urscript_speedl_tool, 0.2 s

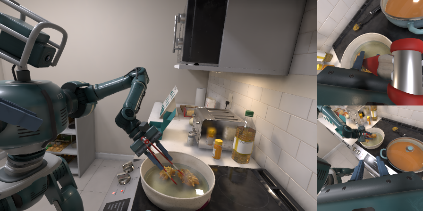R -211 100 259, 55 61 57, 73 -1 -68, 36. L 41 324 502, 72 63 -30, -69 59 -42, 33. Base. Camera 470, 1 24 97, 100 -6 0

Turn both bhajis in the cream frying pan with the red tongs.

speedl(in_tool([0.000, 0.000, 0.000, 0.00, 0.00, 0.00]), a=5) # right
rq_move(172) # right
speedl(in_tool([-0.016, -0.038, 0.021, 0.00, 0.00, 0.00]), a=5) # left
rq_move(181) # left
set_base([0.000, 0.000, 0.00])
